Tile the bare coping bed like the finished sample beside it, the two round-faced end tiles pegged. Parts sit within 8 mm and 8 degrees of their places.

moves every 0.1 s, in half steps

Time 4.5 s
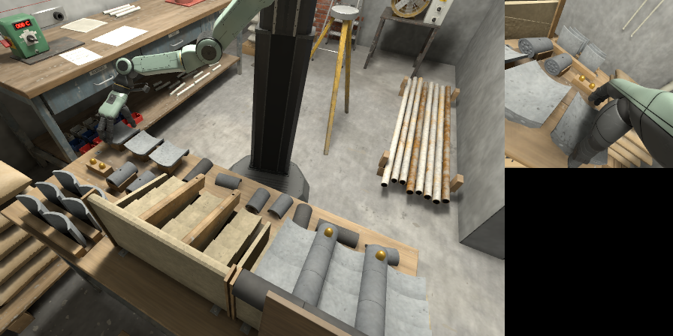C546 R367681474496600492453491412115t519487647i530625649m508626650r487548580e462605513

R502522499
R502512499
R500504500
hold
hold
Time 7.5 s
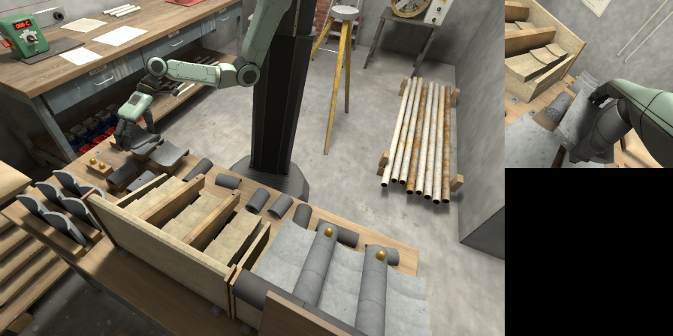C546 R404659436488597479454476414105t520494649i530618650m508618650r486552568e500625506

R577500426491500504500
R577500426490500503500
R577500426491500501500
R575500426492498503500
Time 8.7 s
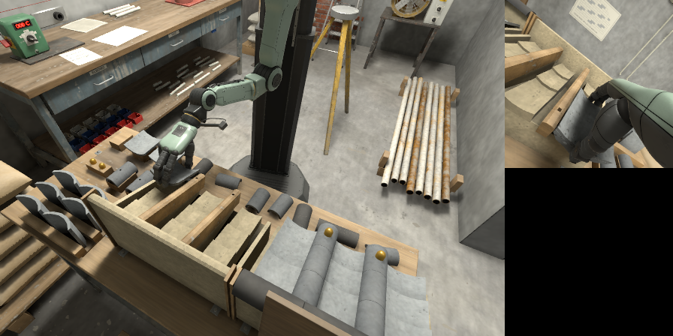C546 R443660396481592466456461419105t520494649i530618650m508618650r486552568e520629507

hold
R498500501
R498506501
R497512500498500501500
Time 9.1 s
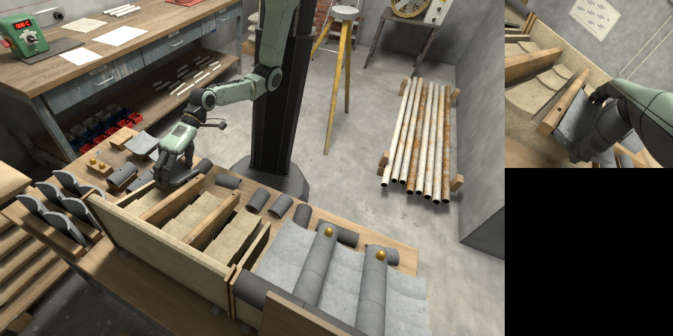C546 R443660396481592465456460419105t520494649i530618650m508618650r486552568e520629507

R499518498
R500522497498500501500
R499522496
R498520497
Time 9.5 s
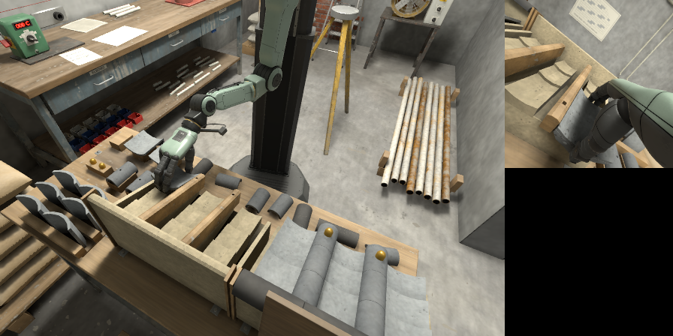C546 R443665395481591464457459420105t520494649i530618650m508618650r486552568e520629507

R499514498
R500510500
R500504500
R500500500
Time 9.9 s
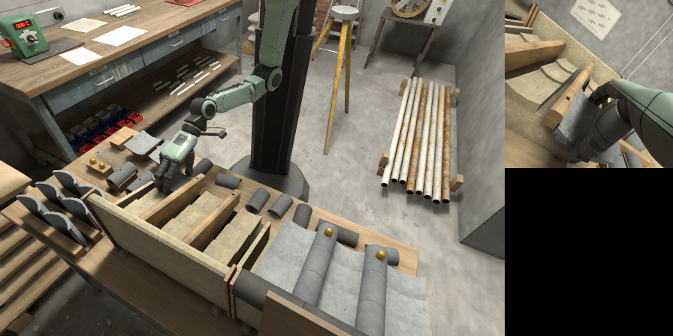C546 R443668395481591464457459420105t520494649i530618650m508618650r486552568e520629506

hold
hold
Rt500512501i500493501m500493500
Rt500501500i500499500m500499500
R501496502t500500501i500501500m500501500
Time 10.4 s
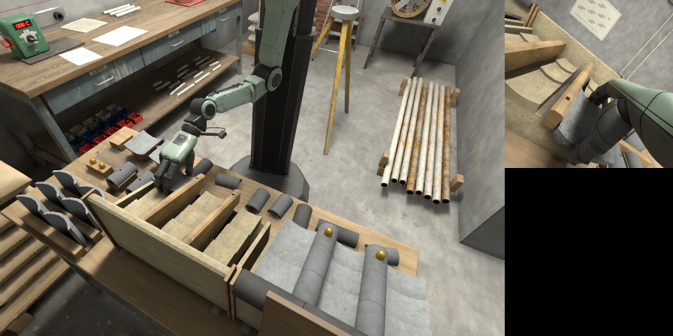C546 R443668395481591464457459420108t519492648i531618650m508618650r486552568e520629506

Rt500500501i500502500
R500498500m500501500
Rt500501500i500501500m500502500
Rt500497499i500505499m500505500r500500501
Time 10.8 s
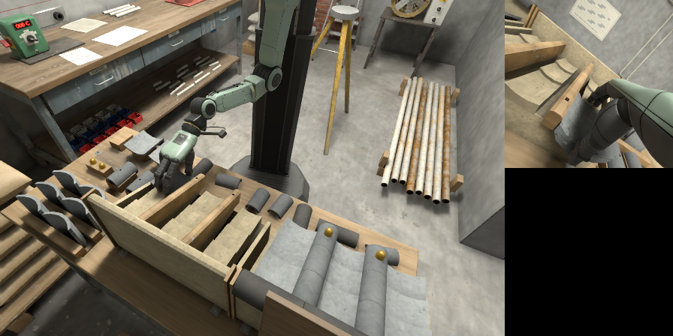C546 R443667395481591464457459420110t519491649i531621650m508621650r486552568e520629506

Rt500495499i500504500m500506500r500498505
Ri500503500r501497508
Ri500501500r501498508
R501498502r500499506
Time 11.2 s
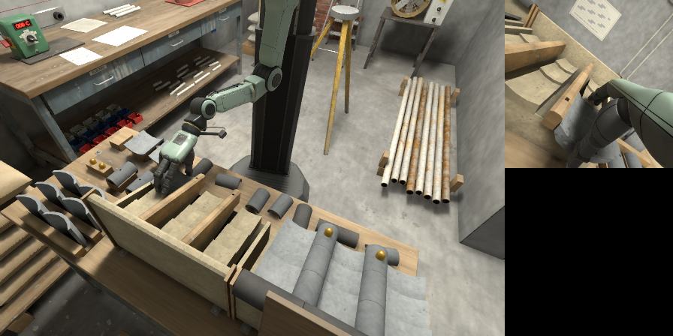C546 R443667395481591464457459420115t519486647i531625649m508626650r487549577e520629506

R501490502
R499478508r500500502
R492464523504500499500
R481460541508500497500
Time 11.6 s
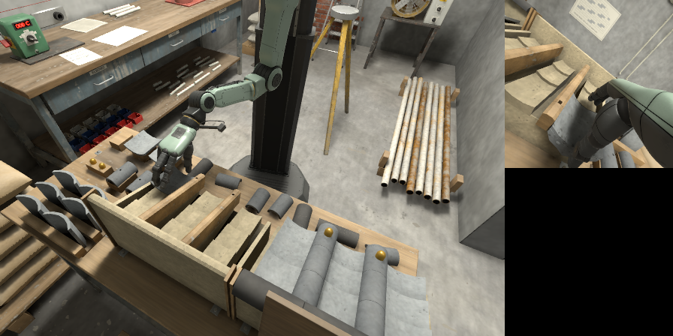C546 R441662399481592466456461419115t519486647i531625649m508626650r487549579e520629507

R460470564508498494500
R440486581511498495500
R431498585512500493500
R430506583512500493500
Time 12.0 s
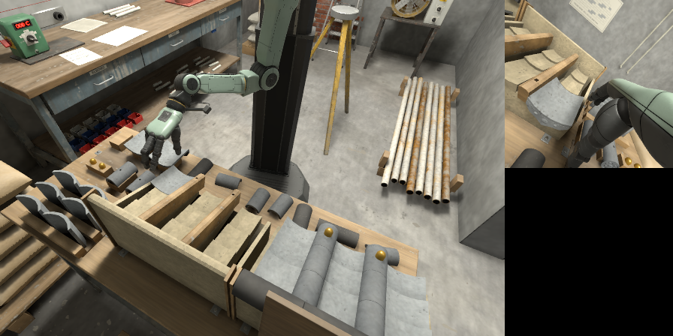C546 R429659416486595473456469416115t519486647i531625649m508626650r487549579e517629508

R430510583512500493500
R429512582512500493500
R429516582512502493500
R431522582514502495500
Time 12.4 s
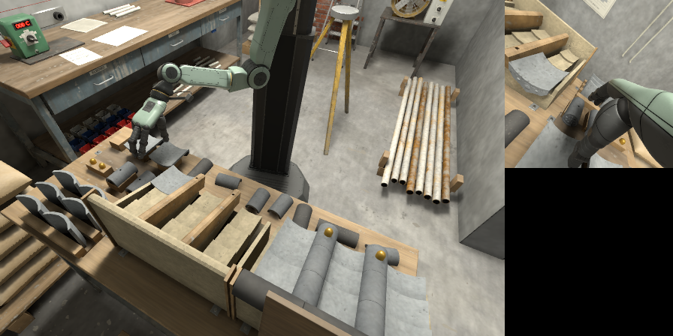C546 R413663435490598481454479414115t519486647i531625649m508626650r487549579e507627508

R435530580514500495500
R439538579512500493500
R444546576511502495500
R450546567509502496500
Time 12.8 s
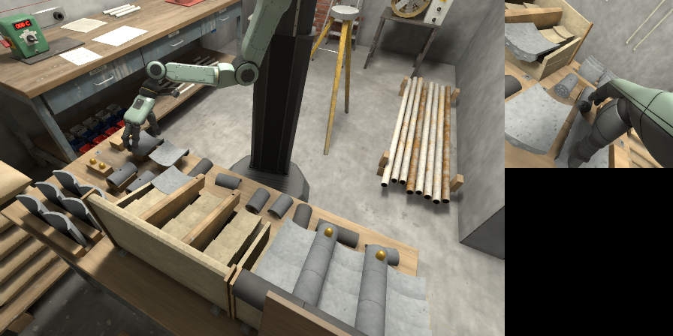C546 R400672453495599489453488412115t519486647i531625649m508626650r487549579e497625509

R463536547508502497500
R477524529
R492512513503500500500
hold
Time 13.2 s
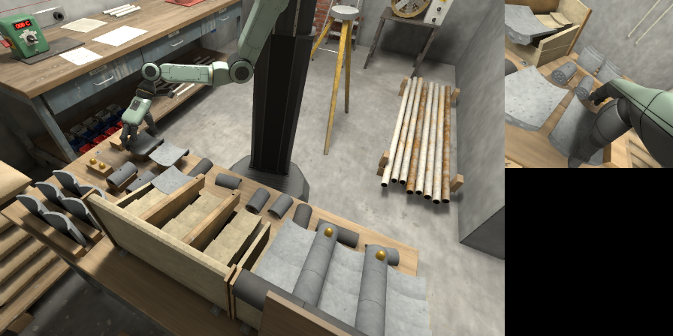C546 R396676458496600492453491412115t519486647i531625649m508626650r487549579e492623510

hold
R499500498501500502500
R499504498
R502512499
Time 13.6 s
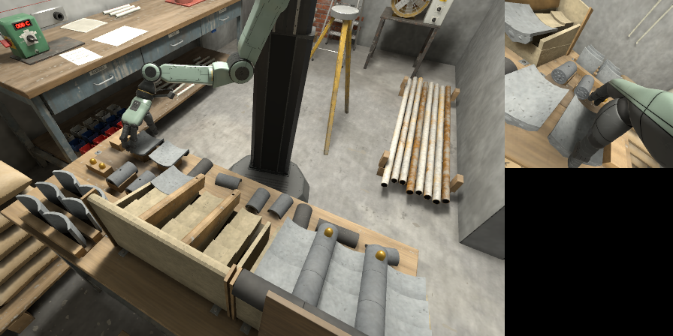C546 R396677458496600492453491412115t519486647i531625649m508626650r487549579e492623510

R502520499
R500526500
R500526500
R500520500
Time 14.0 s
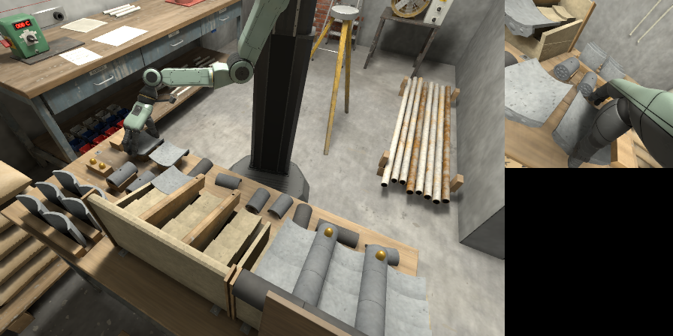C546 R396682458496600492453491412115t519486647i531625649m508626650r487549579e492623510

R500512500
hold
hold
R500500500t500503501i500499500m500499500
R500504500t500506502i500496501m500496500
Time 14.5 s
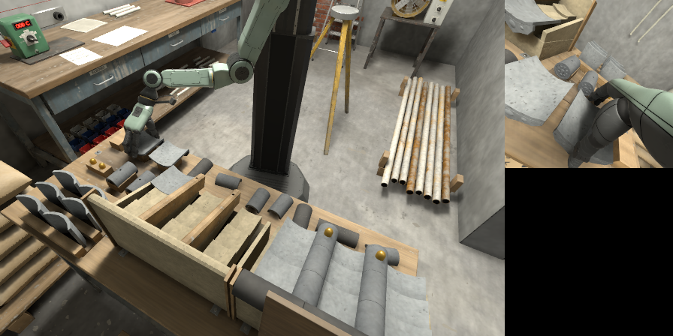C546 R396683458496600492453491412115t519487647i531625649m508626650r487549579e492623509

Rt500507502i500494501m500495500
Rt500501500i500494500m500495500
Ri500499500m500495500
Ri500501500m500495500
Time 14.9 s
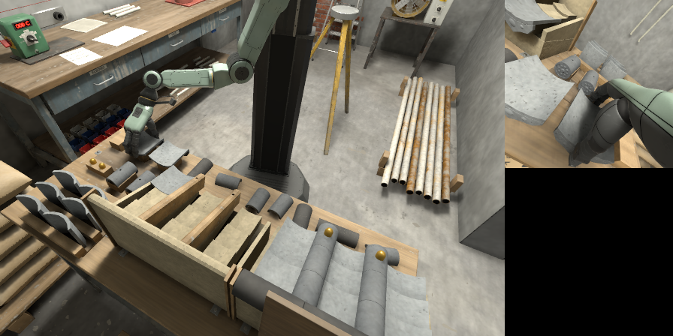C546 R396684458496600492453491412111t519490648i531620650m508619650r487549579e492623509

Rm500495500
Rt500511503i500494501r500500499
Rt500521504i499489502m500493501r500500496
R501498502t500528504i499487502m500489501
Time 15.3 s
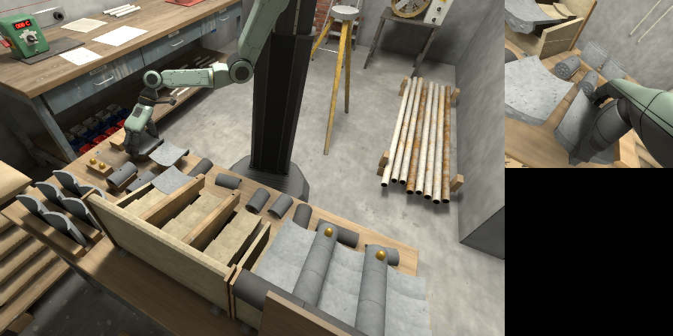C546 R396684458496600492453491412106t519492649i531618650m508618650r487549577e492623509

R500492500m500487500r500500496
R502482499r500500497
R505460496t501524503r500500497
R512442489r500501497
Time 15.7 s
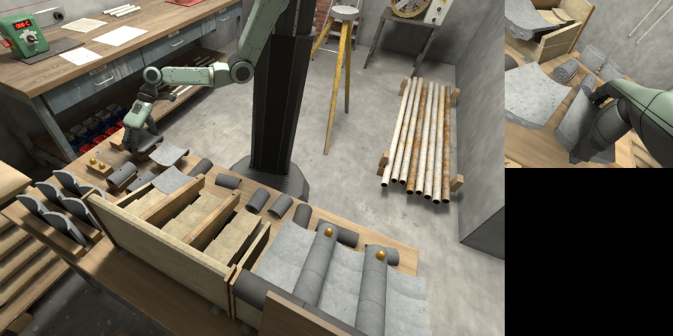C546 R396678457496600492453491412106t519493649i531618650m508618650r487549573e493623510

R530430473497500502500
R549430459494500502500i499487502r500501497
R561440448494500502500
R568450443492500503500r500501497
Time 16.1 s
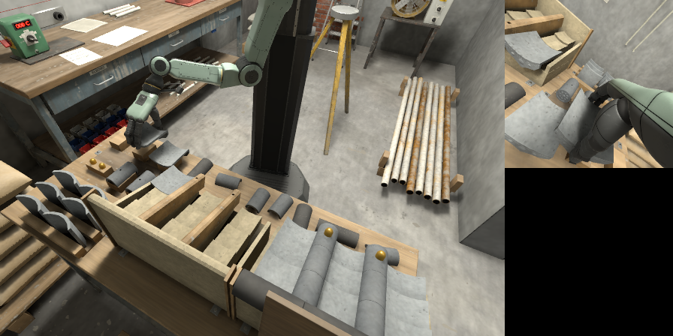C546 R407664448493599489453487413106t519493649i531618650m508618650r487550569e500626509

R572460440491500501500
R571466438491500501500
R573470437492500503500
R576474435492500503500
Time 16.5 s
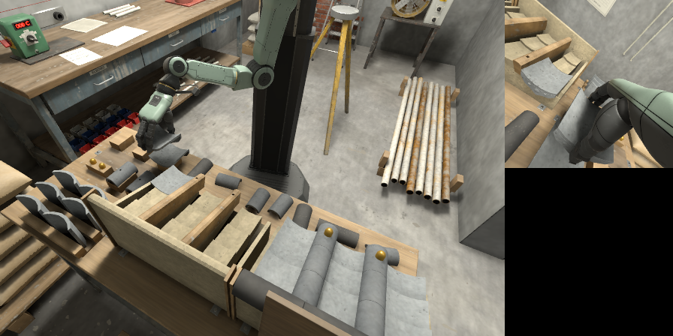C546 R424657434490598483453480414105t519493649i531618650m508618650r487551568e512628509

R576480435492500503500
R576484435492500503500
R577486436492500503500
R577486436492500503500
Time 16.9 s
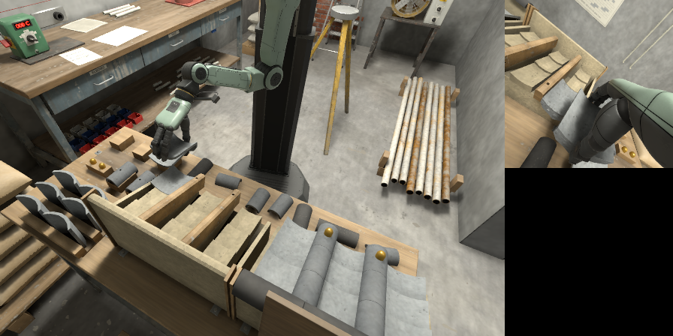C546 R441653419488597478453475415105t519493649i531618650m508618650r487551568e521630511

R579488435492498503500
R579490435491498504500
R576490435491498504500
R574494431492498503500
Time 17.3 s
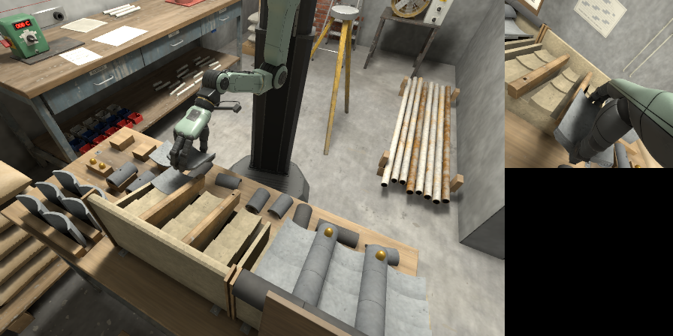C546 R458651404484595472455468417105t520493649i531618650m508618650r487551568e526630513

R567502426492498503500
R559512422492500503500t500523503i500487502r500501500
R548524420492500503500
R537532426492498503500
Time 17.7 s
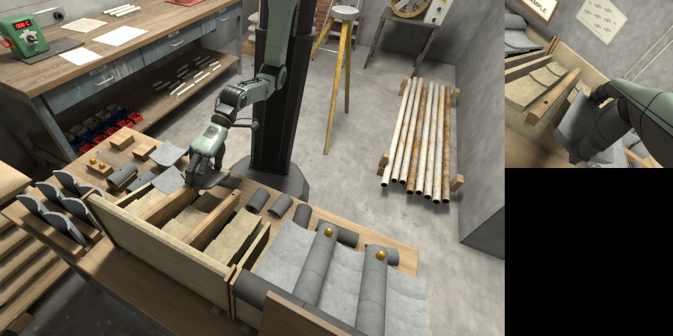C546 R470655387482593468456463418106t519493649i531618650m508618650r487552568e526630509

R527532446
R516526468
R507510485498500501500
R502502496
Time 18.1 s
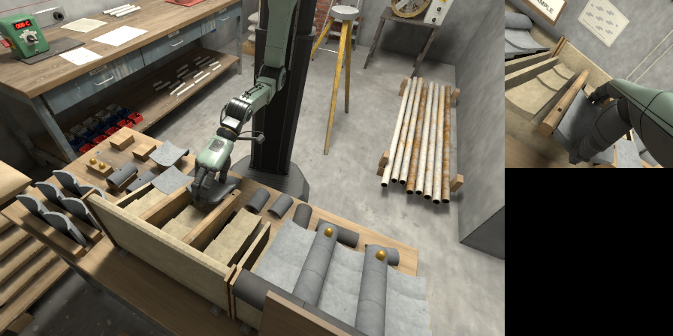C546 R473660380481592466456461419106t519493649i531618650m508618650r487552568e525630505

hold
hold
hold
R498506501497500500500
R497514500496500501500
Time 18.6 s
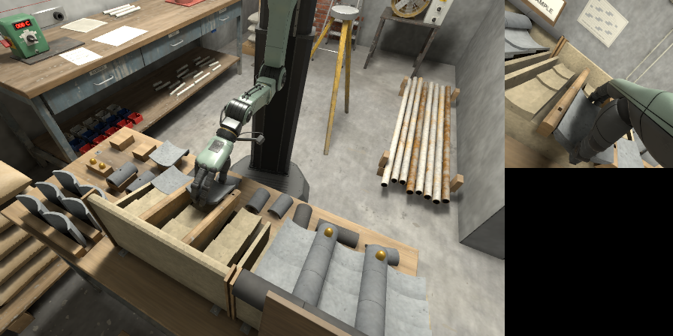C546 R473661380481592465456460419106t519493649i531618650m508618650r487552568e525630506

R496518498
R498520497
R498522497
R498520497
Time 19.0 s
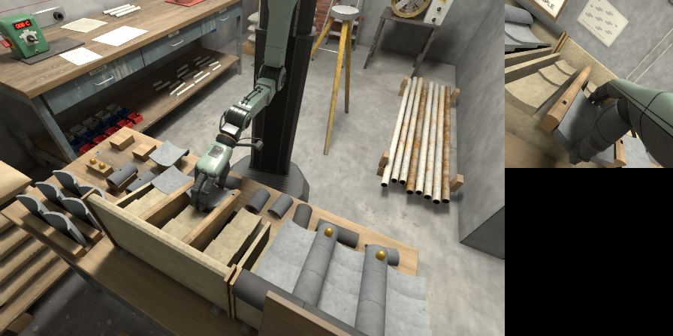C546 R472666379481591464457460419106t519493649i531618650m508618650r487552568e525630506

R499514498
R500508500
R500504500
hold
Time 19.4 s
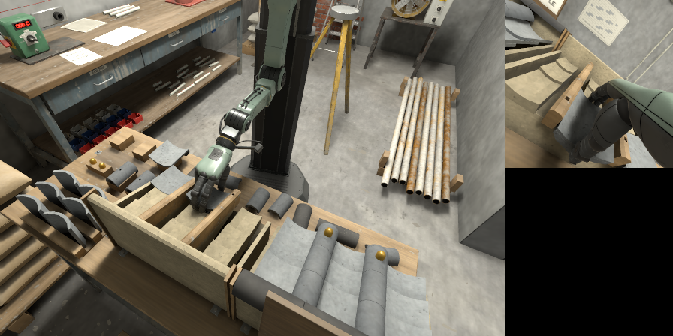C546 R472668379481591464457460420106t519493649i531618650m508618650r487552568e525630505

hold
Rt500517502i499490501m499490500
Rt500506501i500497500m500497500
R500496500t500500501i500501500m500501500
Rt500500501
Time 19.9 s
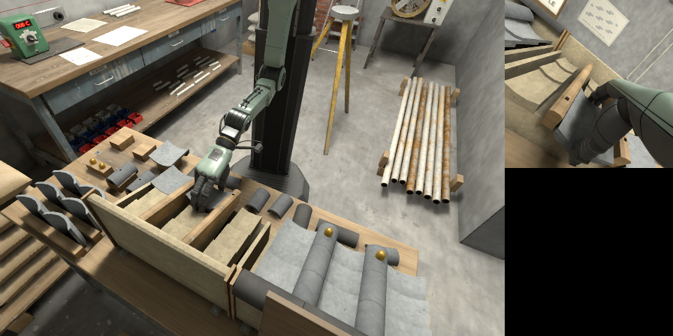C546 R472668379481591464457460420109t519491648i531619650m508619650r487552568e525630505

Rt500500501i500501500m500501500
Rt500500501i500501500m500501500
Rt500498500m500503500
Rt500496499i500503500m500506500r500499503
Ri500504500r500499506
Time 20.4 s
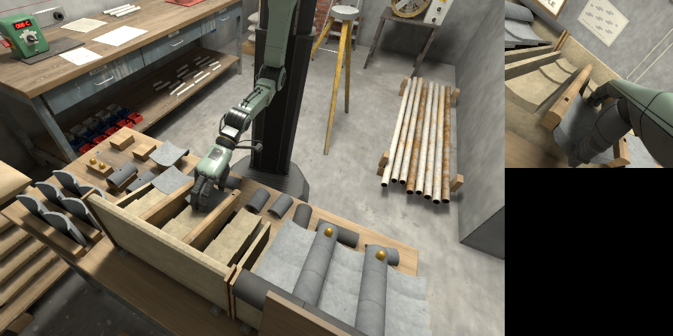C546 R472667379481591464457460420114t519488648i531621650m508622650r487551568e525630505

Ri500504499r500499506
Rm500501500r500499506
Rm500501500r500498505
Rr500498505
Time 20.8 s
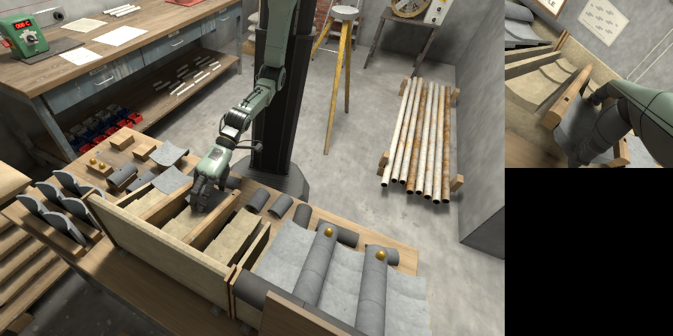C546 R472667379481591464457460420115t519487647i531622650m508625650r487549577e525630505

Ri500504499r500499503
hold
hold
R501492502
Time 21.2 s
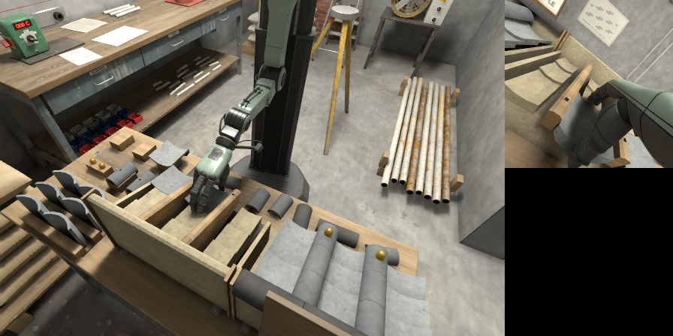C546 R472667379481591464457460419115t519487647i531625649m508626650r487548579e525630505

R504480505
R501460512
R496444525503500498500
R481442549508500497500
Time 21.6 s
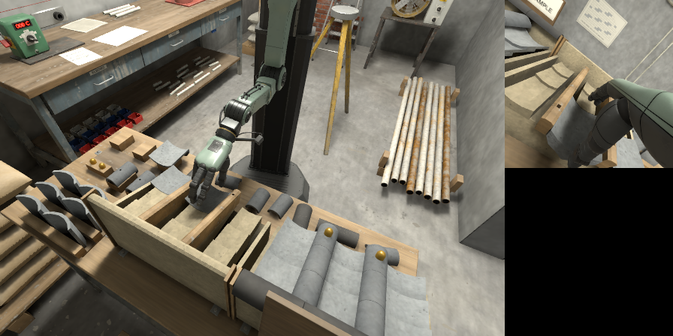C546 R472659382481592465456460419115t519487647i531625649m508626650r487548580e525630507

R464448569508500497500
R447466581508500494500
R439486586510498493500
R435500584511498495500
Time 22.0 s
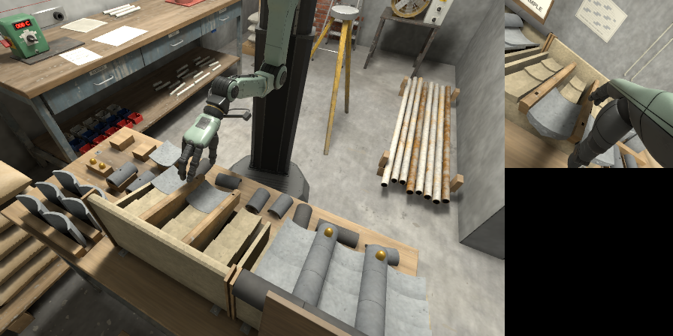C546 R462652399485594471456467417115t519487647i531625649m508626650r487548580e526630512

R433508581511500495500
R433516581511502495500
R433524581511502495500
R433532578511500495500
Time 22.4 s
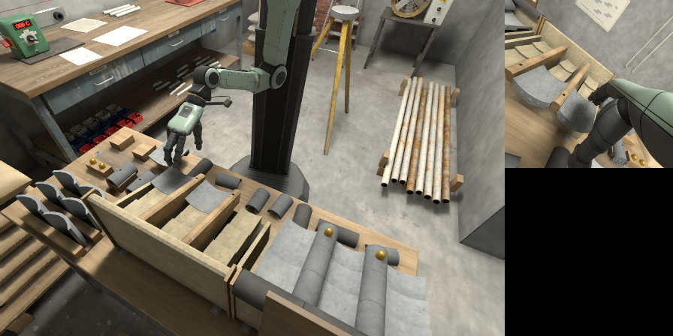C546 R448655417489597477454475415115t519487647i531625649m508626650r487548580e525630513

R433538574512500496500
R435548570514502495500
R438554565514502495500
R444558558512502496500
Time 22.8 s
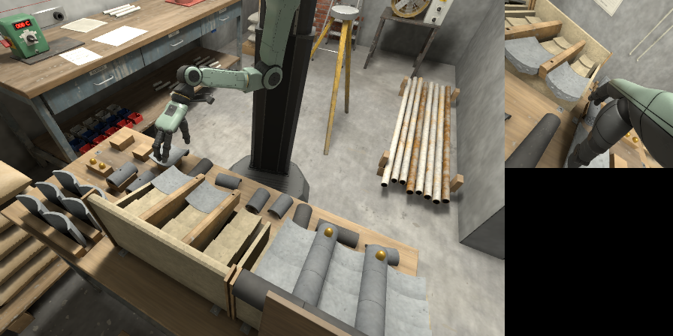C546 R434665433494599486454485413115t519487647i531625649m508626650r487548580e520630512

R447558553510502497500
R461548541508500497500
R476532525506500498500
R488514511
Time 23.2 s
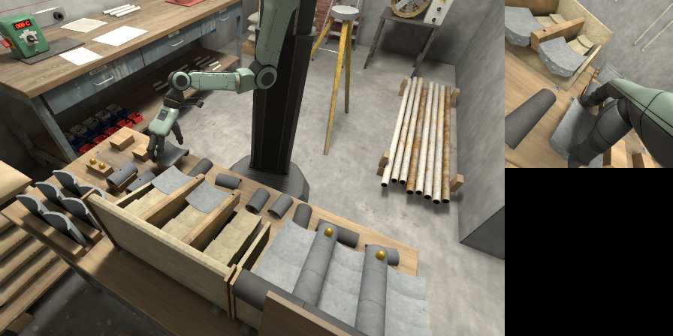C546 R425675442496600491453490412115t519487647i531625649m508626650r487548580e515629511

R498504504
hold
hold
hold
hold
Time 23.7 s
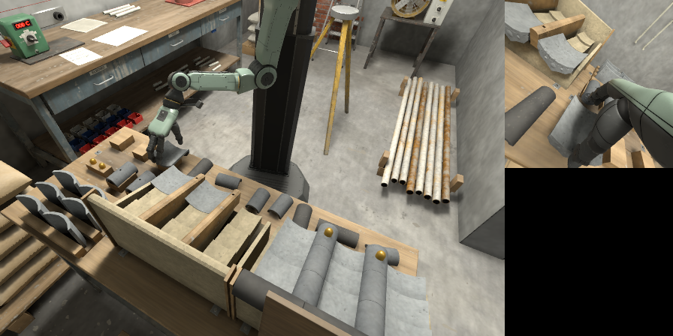C546 R424676443496600492453491412115t519487647i531625649m508626650r487548580e515629511

hold
hold
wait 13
R500510500
R500520500
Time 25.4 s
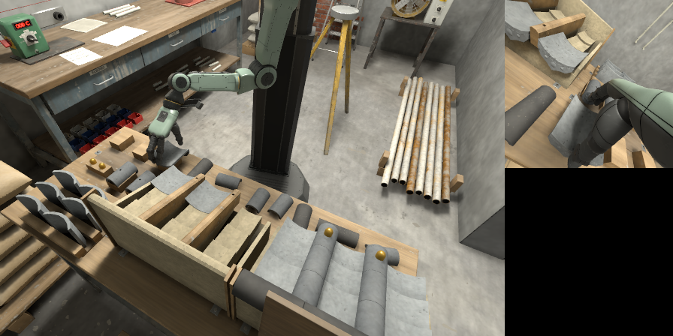C546 R424678443496600492453491412115t519487647i531625649m508626650r487548580e515629511

R502526499
R502528499
R500522500
R500514500
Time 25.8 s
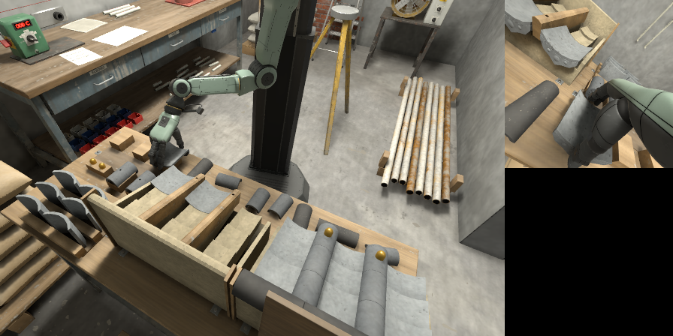C546 R424683443496600492453491412115t519487647i531625649m508626650r487548580e515629511

hold
hold
hold
R500500500
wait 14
R500502500t500507502i500496501m500498500
R500504500t500510502i500493501m500495500
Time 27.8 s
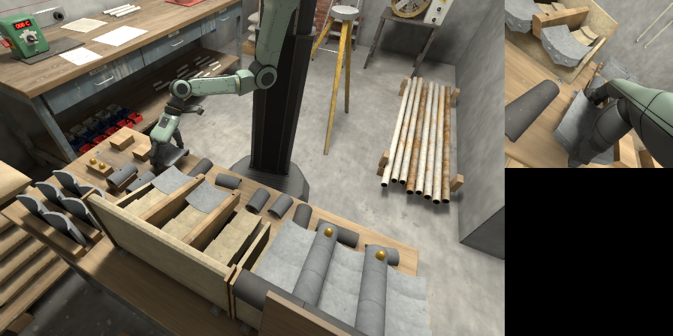C546 R424684443496600492453491412114t519490648i531622650m508624650r487548580e515629511

Ri500494501
Rt500501500i500498500m500495500
Rt500499500i500501500m500495500
Rt500502500i500499500m500501500
Rt500513502i499495501m500498500r500500499
Rt500522503i499490502m500493500r500500496
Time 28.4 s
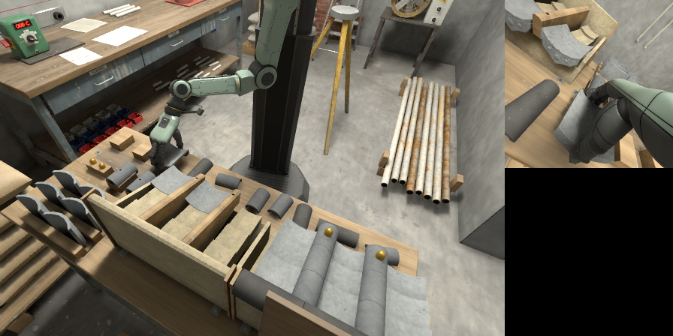C546 R424684443496600492453491412107t519494649i531620650m508620650r487548579e515629511

Rt500526503i499487503m500488501
R500498500t501524502r500500496
R500492500i499486502m500487500r500500497
R502482499r500500497
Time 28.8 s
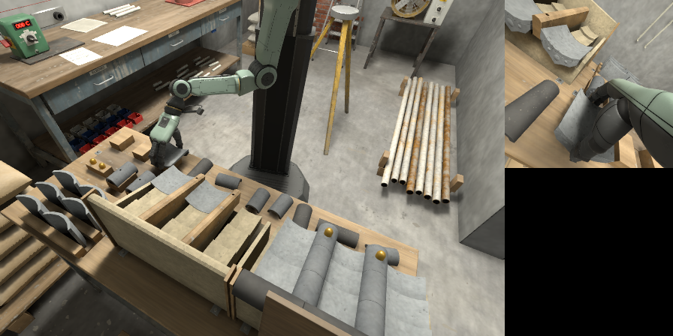C546 R424683443496600492453491412105t519495649i531619650m508619650r487548574e515629511

R505460496r500501497
R513440491497500502500
R531428475495500504500t500525502m500489500r500501497
R549428462494500505500
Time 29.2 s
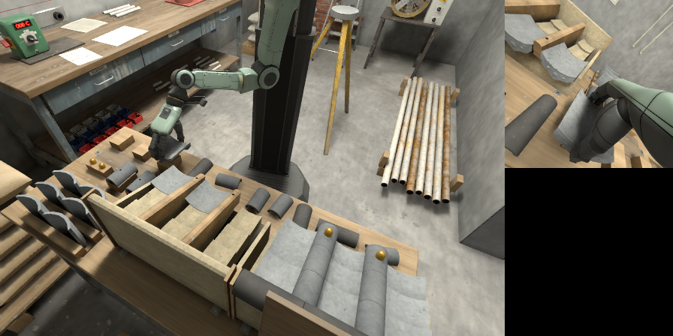C546 R429670439494599490453488413105t519495649i531619650m508619650r487550570e518630512

R561436451492500503500i500488502r500501497
R568446443492500503500
R571454438492500503500
R574464439491502501500t501525502r500501499
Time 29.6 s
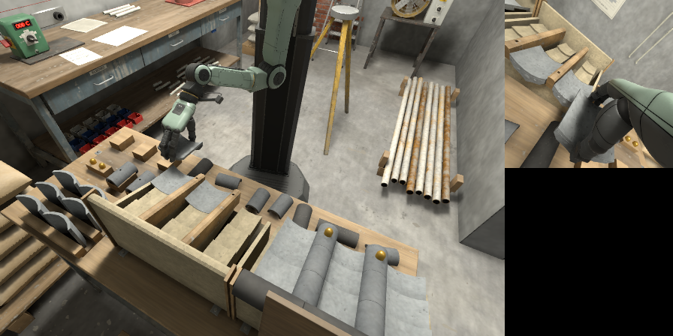C546 R444658426491598484453482414105t519495649i531619650m509619650r487550568e524630514

R574470436490500503500
R576476435491500504500
R578482433492500503500
R578486433492500503500
